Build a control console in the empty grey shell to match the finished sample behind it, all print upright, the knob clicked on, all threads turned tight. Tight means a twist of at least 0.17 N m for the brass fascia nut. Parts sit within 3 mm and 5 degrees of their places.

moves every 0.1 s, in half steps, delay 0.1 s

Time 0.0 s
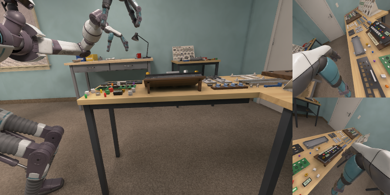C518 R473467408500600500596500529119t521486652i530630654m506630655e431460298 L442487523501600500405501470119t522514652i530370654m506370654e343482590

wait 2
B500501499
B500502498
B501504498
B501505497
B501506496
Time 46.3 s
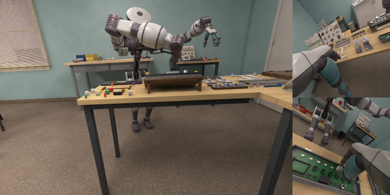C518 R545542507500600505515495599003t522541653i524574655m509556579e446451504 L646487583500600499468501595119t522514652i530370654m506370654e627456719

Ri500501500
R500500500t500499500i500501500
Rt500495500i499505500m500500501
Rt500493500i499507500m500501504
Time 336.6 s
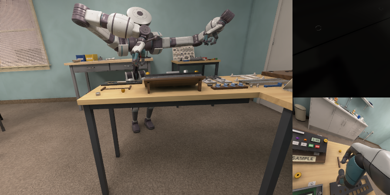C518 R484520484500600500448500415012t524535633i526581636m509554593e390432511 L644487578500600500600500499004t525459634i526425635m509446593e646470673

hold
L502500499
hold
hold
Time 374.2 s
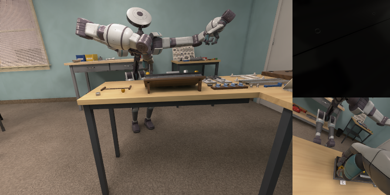C518 R498539498500600503543497590009t522542653i534570654m508572654e395454503 L646487580500600500600500499004t525459634i526425635m509446593e645470674

R500502500499606494500e402466547
R500502500499596494500
R500502500500580496500e441468537
R500502500498560497500e459486526
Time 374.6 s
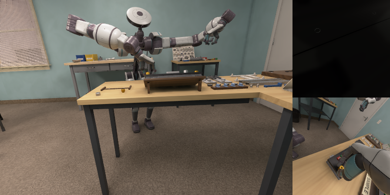C518 R499539499503600502593497535009t521541653i534569654m509573654e376445512 L646487580500600500600500499004t525459634i526425635m509446593e645470674

R501502497498532497500
R501502497
hold
hold
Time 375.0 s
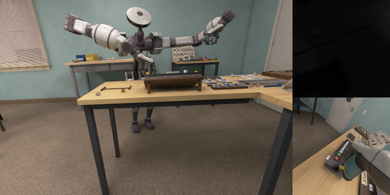C518 R499539499504600501599496515009t521541653i534569654m509573654e371443516 L646487580500600500600500499004t525459634i526425635m509446593e645470674

R502500499500500500500
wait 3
Rt501519493i498492497m499490495
Rt500503499i500499499m500498499
Rt500499500i500501500m500501500
hold
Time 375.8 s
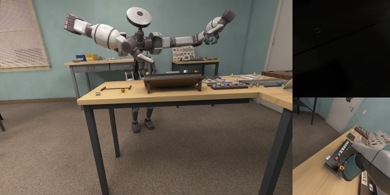C518 R499539499504600501599496515011t521540653i534570654m509574654e371443516 L646487580500600500600500499004t525459634i526425635m509446593e645470674

R499502498t500500499i500501500m500501500
Rt500500499i500501500m500501500
Rt500497500i500504500m500504500
Rt500496501i500508500m500506500
R500500500i499509500
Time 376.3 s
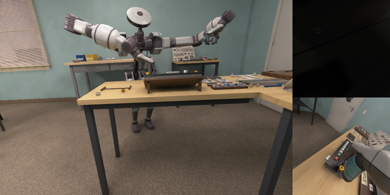C518 R499539499504600501599496515016t521538653i534572654m509576655e370443516 L646487580500600500600500499004t525459634i526425635m509446593e645470674

Rt501500500m500501500
R500498500500492500500i499501500
R500498500500470500500i500499500e501546487
R500498500500446500500
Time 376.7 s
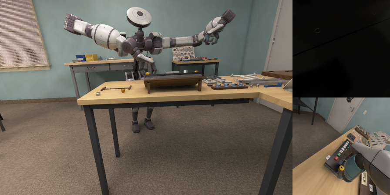C518 R499539499504600501598496517024t521536653i533581654m509580655e370444515 L646487580500600500600500499004t525459634i526425635m509446593e645470674

R501496497500426500500
R502492499500412500500
R503490501501400502500
R504492500501390502500e612514453
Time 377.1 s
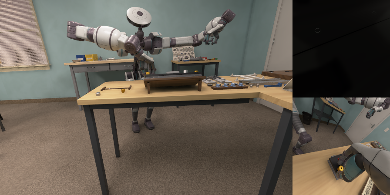C518 R498538499504600501582496557023t522537653i534579654m509579655e376456510 L646487580500600500600500499004t525459634i526425635m509446593e645469674

R506496499500384504500e626506456
R504498500500382504500
R506500501500384504500e621492474
R504502502498384504500
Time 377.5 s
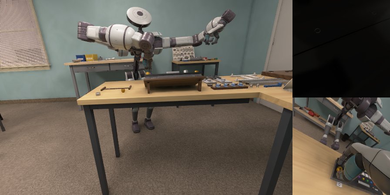C518 R499537499502600504503496600022t522537653i534579654m509579655e400459501 L647487580500600500600500499004t525459634i526425635m509446593e645469674

R504498502496384505500
R503498501496384505500e584482494
R503500501498384504500
R501500502498384504500e549472502
